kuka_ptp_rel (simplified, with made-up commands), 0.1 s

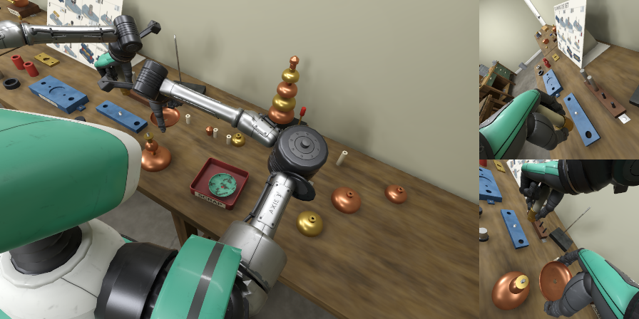R joints 105 19 -83 103 -115 83 -113, 488 76 173, -1 -1 -100, 95 30 -1, 76, tips 15 5 125, 24 98 127, 6 93 125, -10 43 56, -22 42 51. L joints 136 31 -128 88 90 -95 117, 571 251 183, 0 0 -100, -29 -96 0, 20, tips 15 -29 124, 23 -64 126, 6 -64 126, -10 -43 56, -22 -42 51. Torso joints 228. Base. Camera -11 -249 717, 61 12 -79, 27 -96 6

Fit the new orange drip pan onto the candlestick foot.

R: PTP_REL {A1 0.05, A2 -0.87, A3 -0.12, A4 -0.78, A5 -0.18, A6 -0.21, A7 -0.22}
R: GRIP(61.2)
L: GRIP(5.5)
